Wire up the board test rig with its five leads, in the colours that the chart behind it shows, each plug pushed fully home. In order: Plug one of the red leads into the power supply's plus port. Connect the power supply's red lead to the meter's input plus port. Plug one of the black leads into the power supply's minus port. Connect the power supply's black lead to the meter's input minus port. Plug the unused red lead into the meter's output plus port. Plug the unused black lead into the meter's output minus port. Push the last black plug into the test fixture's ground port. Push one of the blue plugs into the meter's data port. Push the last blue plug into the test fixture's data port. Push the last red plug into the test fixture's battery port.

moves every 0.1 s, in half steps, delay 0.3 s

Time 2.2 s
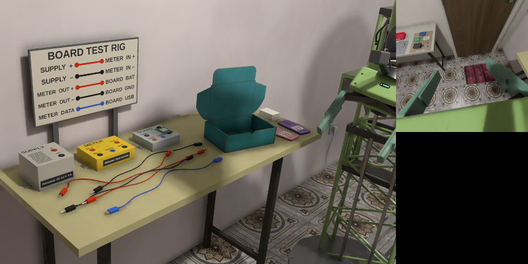C523 R571574423443562447426489567104e629433506

hold
B501500496
B504500487
B508500474
B512500461
B515501450
B518501441
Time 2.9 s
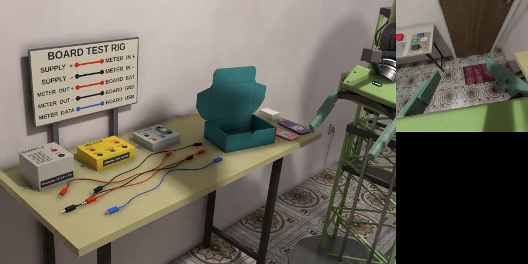C523 R562574427441562449429489570104e623433507

B520502433
B522504428
B523505426
B522506425
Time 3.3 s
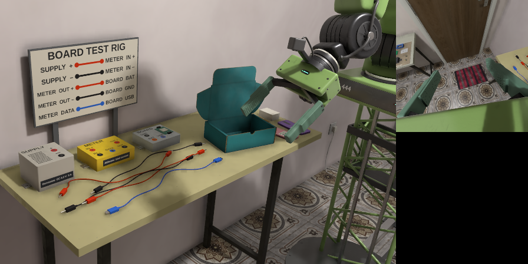C523 R531574442434562458440489579104e607433512

B521507427
B519507432
B517508438
B514508446
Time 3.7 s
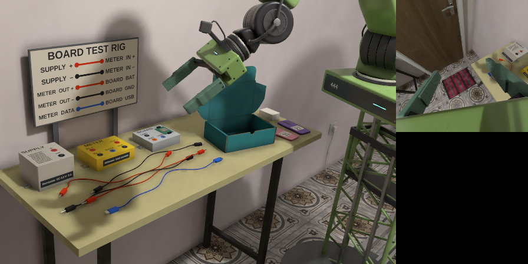C523 R488574473426562474459489591104e578433524

B511506457
B508505469
B505503482
hold
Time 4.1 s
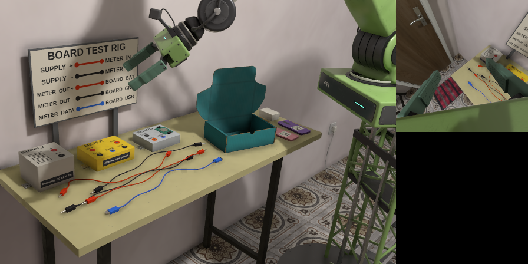C523 R460574505423562489478489597104e555432540

hold
hold
hold
hold
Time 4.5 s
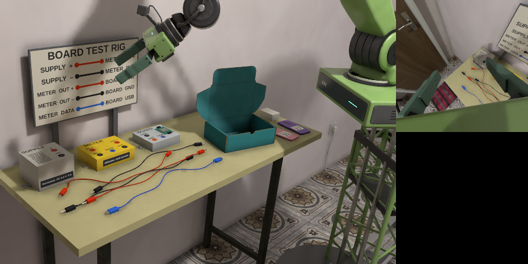C523 R456574511422562492481489598104e552433543

hold
R498516508502510492460
R493534516504522484460
R493544516504524479460
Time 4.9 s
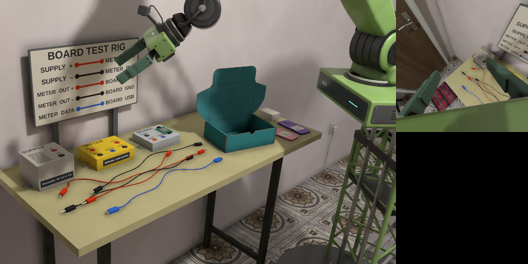C523 R456574511422562492481489598104e553433542

R495542515501524478469
R493540516498524478500
R494542513494524478500
R494542513492522479500
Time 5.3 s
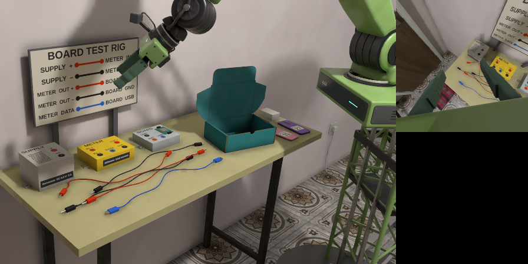C523 R455582514432573505496489599063e549437540

R495540515489522478500
R494542513486522478500
R493542511484522482500
R493540511482522483500
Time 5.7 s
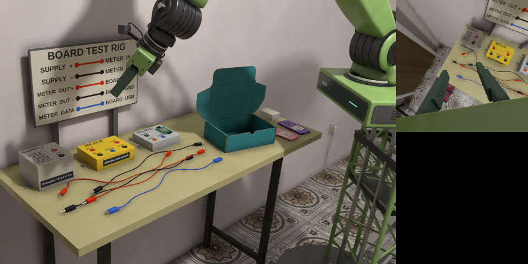C523 R453592517446583511512494599060e543442540

R493540511482522483500
R489540509482522483500
R491540508482520485500
R492542510481520488500
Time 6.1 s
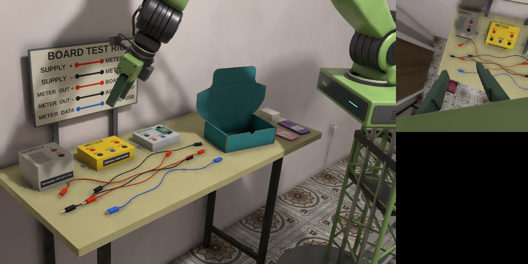C523 R452601520460591508528504596060e535447542

R492542510481522488500
R489540509481522488500
R488540507479520489500
R486538508480522491500
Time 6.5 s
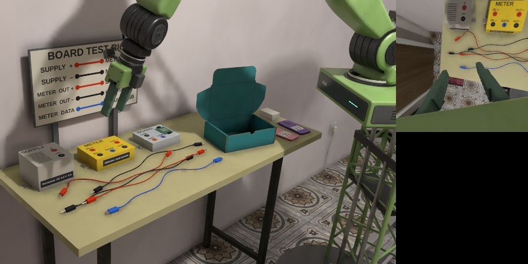C523 R450609521469595502542512590060e530452545

R488536507483526492500
R495522503481544493500
R498508501481566493500
R503500501481576493500
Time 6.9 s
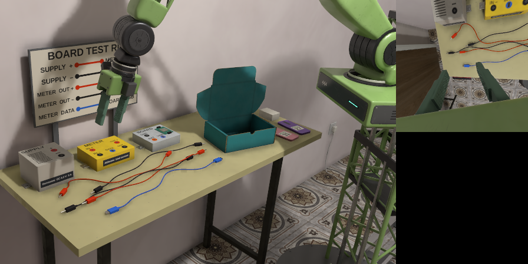C523 R447617523476597493557520579060e522458549

R502500499481576493500
R500500500481576493500
R500500500481576493500
R499500498481576493500
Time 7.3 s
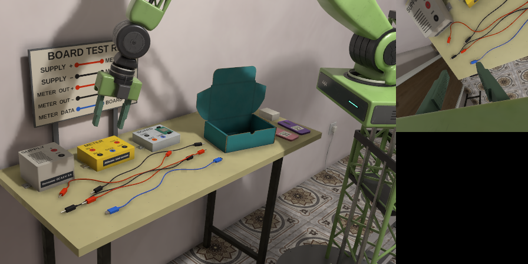C523 R447619523477597490591525532060e520460551

R500500500481576493500
R500500500481576493500
R500500500483578492500
R500500500483578492500
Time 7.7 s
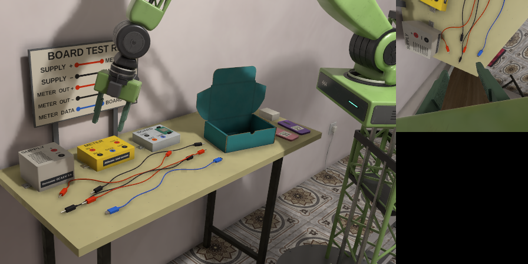C523 R447619523476597490594520473060e520460551

R500500500481576493500
R500500500481576493500
R500500500481578493500
R500500500481578493500
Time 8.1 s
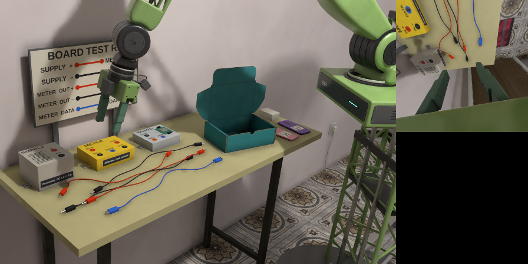C523 R447619523477597491569510428060e520461550

R500500500481576493500
R500500500481576493500
R500500500481576493500
R500500500481576493500
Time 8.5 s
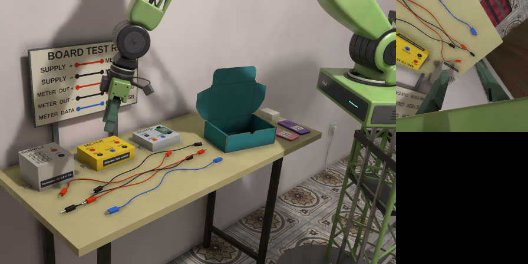C523 R446619524477597491510493401060e520461551

R500500500481578493500
R500500500481578493500
R500500500481576493500
R500500500481576493500
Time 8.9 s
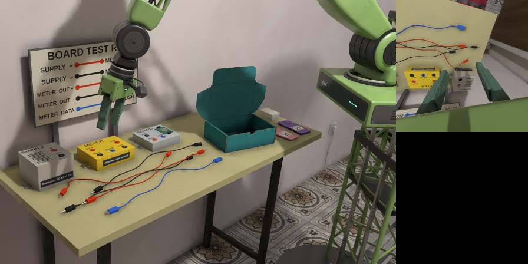C523 R446619524477597491452480414060e520461551

R500500500481576493500
R500500500481576493500
R500500500481578493500
R500502500483574492500
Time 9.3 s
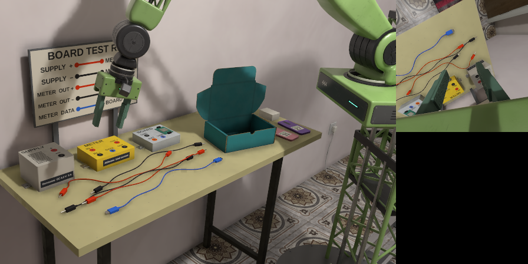C523 R447619523477597490413475458060e520461551

R495516503482552490500
R490534506482530490500
R485542507482520490500
R484538505480518491500
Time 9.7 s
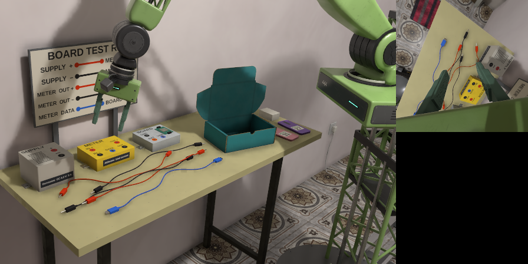C523 R446620523478597490403478506060e520461551

R485536507480518491500
R485538507479518492500
R486538504477518493500
R485534502475518494500
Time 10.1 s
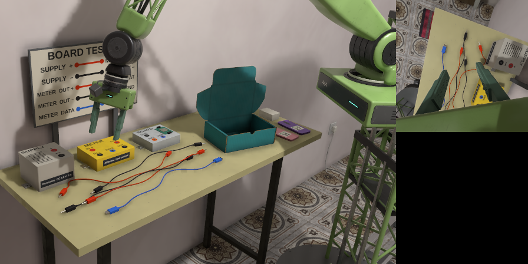C523 R444628525483596479404488525060e513468555

R483532503475518494500
R483534503475518497500
R482534502473518498500
R486526504478514499500
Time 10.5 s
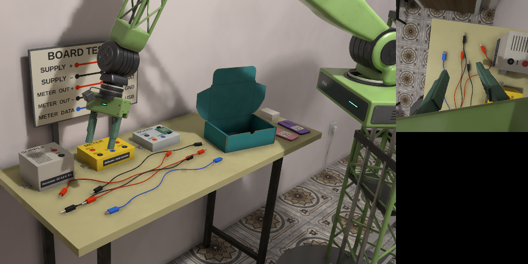C523 R440637526484592464409500541060e505478562

R492510502
hold
hold
hold
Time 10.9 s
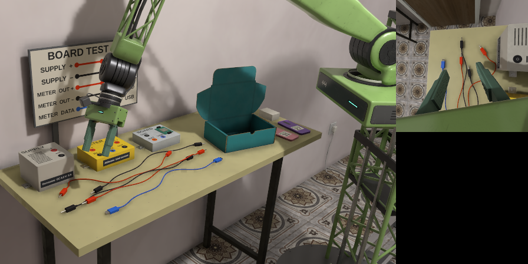C523 R437643527481586453413507549060e500484567

hold
R495504499496506505500
R490510499492512510500
R488516500488516512500
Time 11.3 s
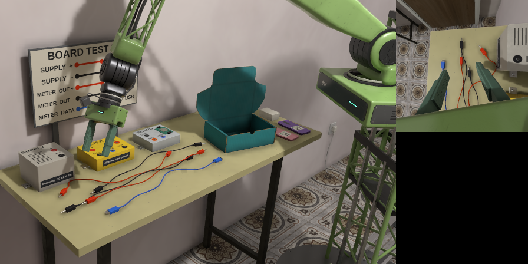C523 R437642527481586453413507548060e500484567

R487516501489516513500
R479520501488518515500
R477526500486520516500
R473534502485522518500
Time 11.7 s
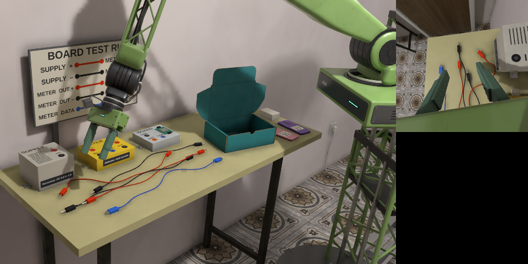C523 R435645526470581449417505556060e499487567

R469536503485524521500
R467540504483526522500
R466542502482526520500
R468550494488518515500
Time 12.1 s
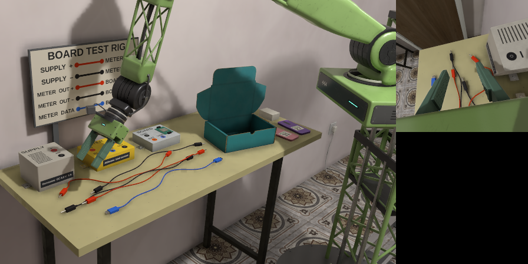C523 R429652527450569448428501569060e494498566

R472554489494510509500
R483534492
R495510496498502501500
hold
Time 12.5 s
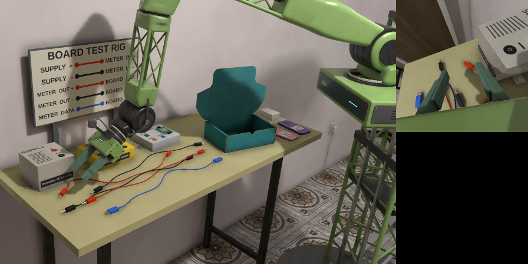C523 R422663526436558450438500578060e489513563

hold
hold
hold
R487510489
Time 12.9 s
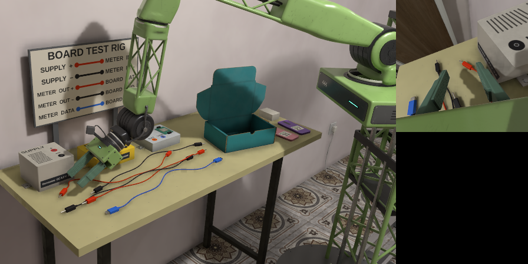C523 R421664525436558450439500579060e488515563

R473520479
R472524477
R478522483
R487524489
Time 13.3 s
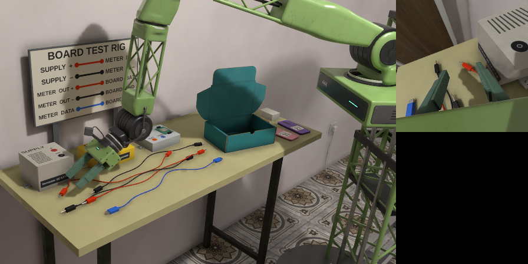C523 R418666523436558450439501579060e488518561

R491526494501500502495
R500514496501494502500
R508506498500488500488
R512502497500484500500
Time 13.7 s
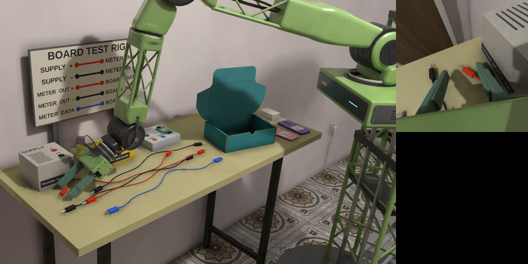C523 R415671520436558450439500579060e487522560

R515502493500482500491
R515502491499480498500
R515502493499478498492
R513502494500478500500
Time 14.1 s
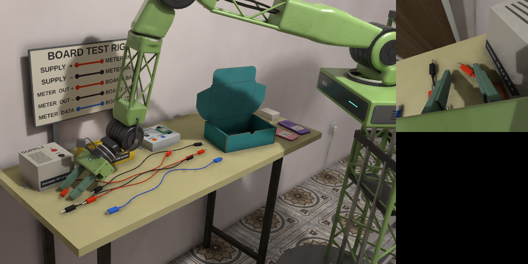C523 R417672520440558444432500573045e486525561

R512500493500482500500
R507500496500490500500
R502500499
hold
